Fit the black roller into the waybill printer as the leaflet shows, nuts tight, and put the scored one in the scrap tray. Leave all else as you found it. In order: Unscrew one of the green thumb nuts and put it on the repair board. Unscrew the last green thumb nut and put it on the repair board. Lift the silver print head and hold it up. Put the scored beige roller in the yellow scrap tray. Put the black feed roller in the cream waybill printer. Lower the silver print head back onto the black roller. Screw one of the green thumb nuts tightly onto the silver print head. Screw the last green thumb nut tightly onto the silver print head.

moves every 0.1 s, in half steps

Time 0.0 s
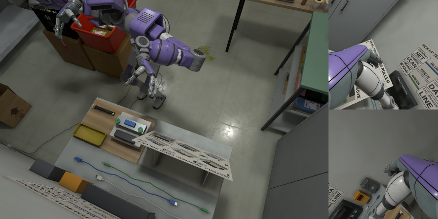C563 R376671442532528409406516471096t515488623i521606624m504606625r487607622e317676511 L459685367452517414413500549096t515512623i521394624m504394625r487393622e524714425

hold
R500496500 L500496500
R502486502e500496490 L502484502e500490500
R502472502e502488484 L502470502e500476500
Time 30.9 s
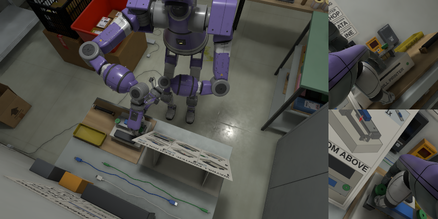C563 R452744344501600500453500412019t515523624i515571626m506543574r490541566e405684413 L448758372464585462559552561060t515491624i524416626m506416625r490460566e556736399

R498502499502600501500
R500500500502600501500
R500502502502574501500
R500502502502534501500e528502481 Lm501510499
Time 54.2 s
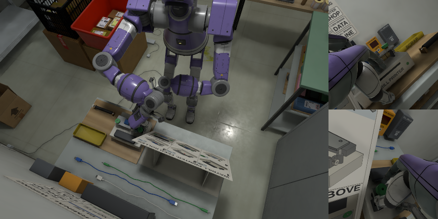C563 R452744344500600500407500464019t516523624i515570626m507543574r490541566e419688403 L448758372464585462559552562060t515491624i524415626m507415625r490460566e556736399

R498502500502502501500
hold
hold
R500500500500498500500t500504500i500495500
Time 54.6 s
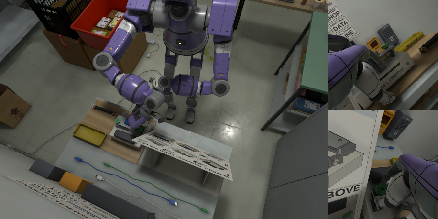C563 R452744345500600500407500464019t516523624i515570626m507543574r490541566e419688402 L448758372464585462559552562060t515491624i524415626m507416625r490460566e556736399

hold
R500500498500496500500i500494500
R500500498500492500500t499504500i500494500
R500500500500484500500i500499499
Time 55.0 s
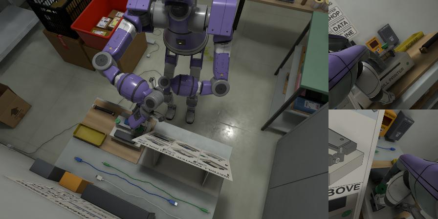C563 R452744344500600500408500460013t515527624i515566626m507543574r490541566e418688403 L448758372464585462559552562060t515491624i524415626m507416625r490460566e556736399

R500500500500472500500t499504500i500500499
R500502498500440498500t500502499i501493498
R498502499500408498500t500506498i501488497m500500498r500500498e435478548
R498500500500390500500t500509497i502484496m500500497r500500497 Lm499510500
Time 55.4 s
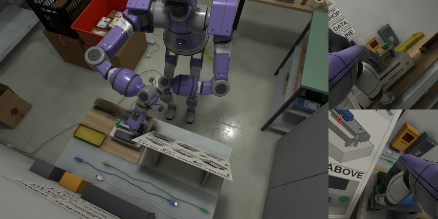C563 R452744344500600500441500420012t516527624i515565625m507543573r490541565e410685409 L448758372464585462559552562060t515491624i524415626m507416625r490460566e556736399

R500500502500388500500t500511497i502487497m500500497
R500500502500392500500m500500497r500500497e444480560
R499502502501392498500i502487497m500500497r500500497
R499502502501404498500m500500497e473470533
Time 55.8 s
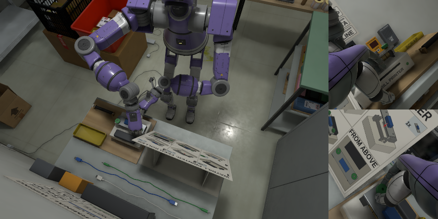C563 R452744345499600501516501401011t516529624i515565626m507544569r490541561e398681421 L448758372464585463559552561060t515491624i524415626m506416625r490460566e556736399

R498502500500420498500t500509498m500500497r500500497
R498502500500426498500
R498502500501428498500m500500497r500501497 Lm500509500
R498502499502428500500
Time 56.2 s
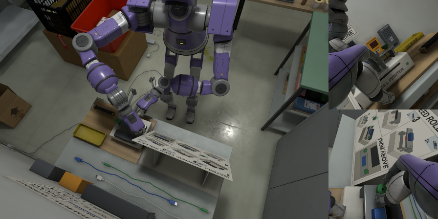C563 R452744345499600500566501425011t516528624i515565626m507544566r490541558e396678422 L448758372464585462559552561060t515491624i524415626m506416625r490460566e556736399

R498502499500426500500m500500497r500501498e515534484
R498502499500418500500e527550473
R498502499502404500500
R498502499502394500500t499510497m499501499r500501499 Lm500510499
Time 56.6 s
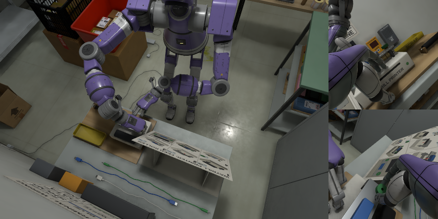C563 R452744344499600499598501481011t517528624i515565626m507544564r490542556e402686416 L448758372464585462559552562060t515491624i524415626m506415626r490460566e556736399

R498502499502392500500
R498502499502390500500e599496417
R500502498502392500500
R500500498502420501500
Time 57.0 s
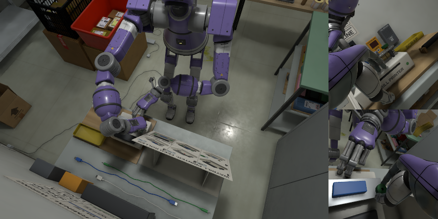C563 R452744345501600499583499555012t517528624i515564626m506545563r490543556e422686400 L448758372464585462559552562060t515491624i524415626m506415625r490460566e556736399

R500500500502466501500e543488475
hold
R500502498500500502500
Rt499509498i502489497
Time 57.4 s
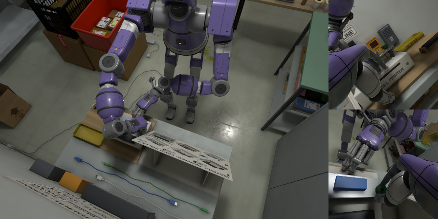C563 R452744345501600500579500562012t516528624i515564626m506545563r490543556e428685397 L448758372464585462559552562060t515491624i524415626m506416625r490460566e556736399

R500502498500508502500t500504499i501495499
R500502498500518502500t500499500i499500500
R498502499500544500500t500499500i499501500
R498502499500576500500t500498500i499502500
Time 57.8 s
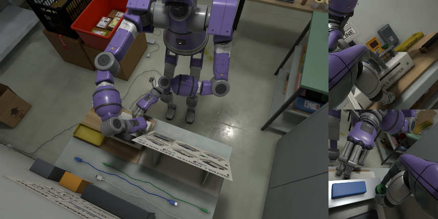C563 R452744344499600500591501542014t516526624i515566626m506545563r490543556e422685400 L448758372464585463559552562060t515491624i524415626m506416625r490460566e556736399

R498502500500594500500t500498500i500502500e404502570
R498500500500602498500t500496500i500503500
R498500500500602498500t500498500
R500500500498600499500t500499500i500504499m500500502r500499502e437476564
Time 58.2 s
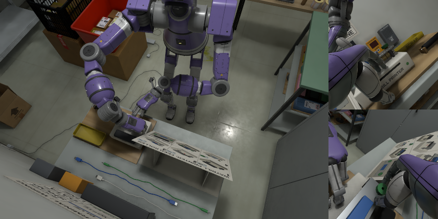C563 R452744344498600501595502469019t516523624i515569626m506545563r490543556e404685414 L448758372464585462559552562060t515491624i524415626m506416625r490460566e556736399

R500500500498592499500t500501500m500499505r500499505
R500498500499580496500i500501499m500498507r500497506
R500500500500574498500t499500500m500499507r500498506
R500500500500572500500m500500506r500499505e489488515
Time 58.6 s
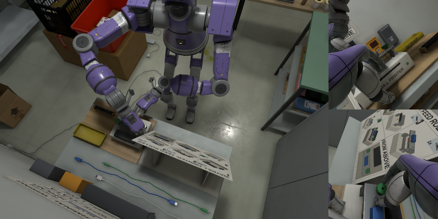C563 R452744345499600500561501421018t515524624i515571625m506543570r490540563e396679422 L448758372464585462559552562060t515491624i524415626m506416625r490460566e556736399

R500502500500572500500m500501504r500500504
R500502500500576498500m500500502 Lm500509499
R500500498500584500500m500500502
R501500496498592500500e525516467
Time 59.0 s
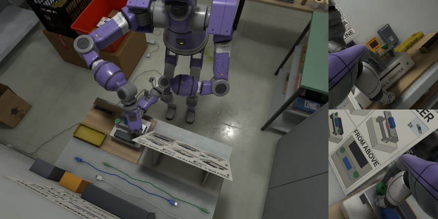C563 R452744345500600501506501400018t515524624i515571625m506543574r490540566e397680422 L448758372464585462559552562060t515491624i524415626m506415625r490460566e556736399

R501500496498596500500
R500500498500600500500
R498500499500600502500m500501500e559514439
R500502498500602502500
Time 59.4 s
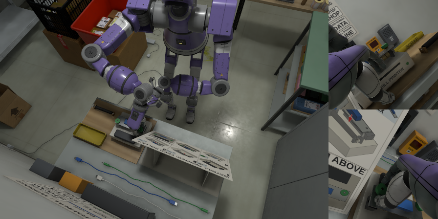C563 R452744344500600499438500422019t515524624i515571625m506543574r490540566e406684412 L448758372464585462559552562060t515491624i524415626m506415625r490460566e556736399

R500502498502602501500
R500502502502592501500e569518451 Lm500510500
R500502502502556501500
hold
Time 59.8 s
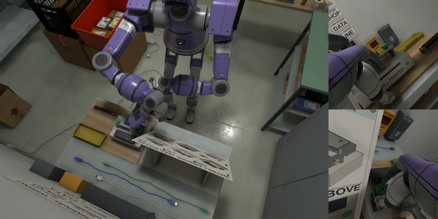C563 R452744344500600500407500463019t515524624i515571625m506544574r490540566e418687403 L448758372464585463559552562060t515491624i524415626m507415625r490460566e556736399

R498502500502504501500
hold
hold
R500502500500498500500t500502500i500498500
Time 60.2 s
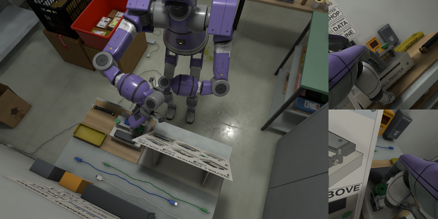C563 R452744345500600500407500464019t515524624i515571625m506544574r490540566e419688402 L448758372464585462559552562060t515491624i524415626m507415625r490460566e556736399

R500500498t500503500i500496500
R500500498500496500500
R500500498500492498500t500503500i500496500
R500502500500484500500i500496500
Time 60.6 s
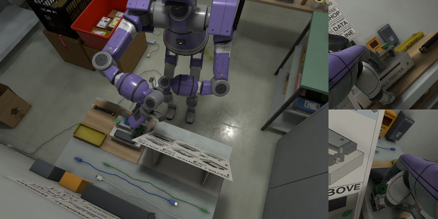C563 R452744344500600500409500459014t515527624i515567625m506544574r490540566e418687403 L448758372464585462559552562060t515491624i524415626m507415625r490460566e556736399

R498500500500472500500t500503500i500496500
R500500498500442500500i500501500
R500502498502412500500t500499501i500499500e439478545
R498502500502396500500t500503500i501495499
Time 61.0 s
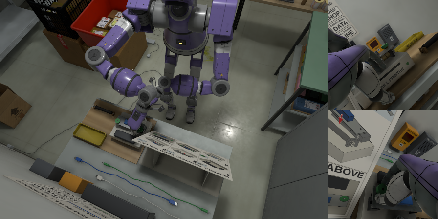C563 R453744344499600501439500420014t515527625i515567626m506544574r490540566e410685408 L448758372464585462559552562060t515491624i524415626m507415625r490460566e556736399

R498500500500394498500t500507498i501490498m500500497r500500498
R498500500500394498500t501511497i502488497r500500497e443480561
R500500500500394498500m500500497
R500500500500404498500t500510498i502487497m500500497r500500497e469468536
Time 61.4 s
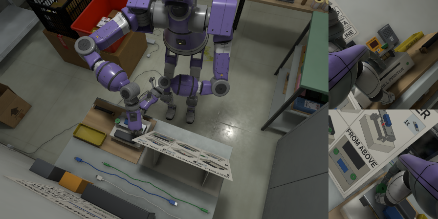C563 R452744345499600501513501401011t516529624i515565625m506544571r490540563e398681420 L448758372464585462559552562060t515491624i524415626m506416625r490460566e556736399

R500500500500416498500m500500497r500500497
R500500500501424498500m500500497
R498500499501426498500m500500497r500500497
R498500499500430498500 Lm499510500
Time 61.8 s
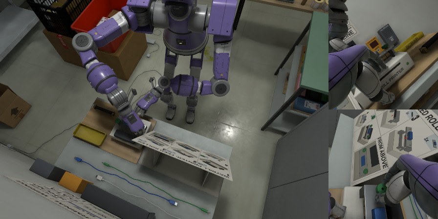C563 R452744344499600501564501423011t516529624i515565626m506544567r490540559e396677422 L448758372464585462559552562060t515491624i524415626m507416625r490460566e556736399

R500500498500428500500m500500497r500501497e513534487
R500500498500420500500e525550476
R500502500500412498500m500500497
R498502500500400498500t500511497m500501498r500501499
